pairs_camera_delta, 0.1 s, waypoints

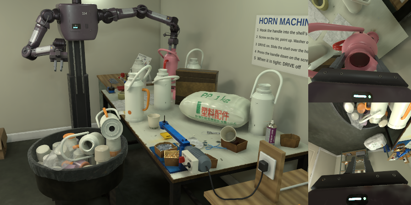R -613 -213 1841, 10 88 -46, 99 -3 16, 24. L 160 -449 2572, -9 96 27, 49 -19 85, 83. Base. Camera 712, 0 -95 -30

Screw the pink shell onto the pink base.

R: position x=+0 y=+0 z=+0 rotation rx=-0.4 ry=+0.0 rz=-0.2 | L: position x=+20 y=-10 z=+46 rotation rx=+1.7 ry=-1.3 rz=-5.6 grip=-10 | base forward=+0 left=+0 turn_left=+0.0
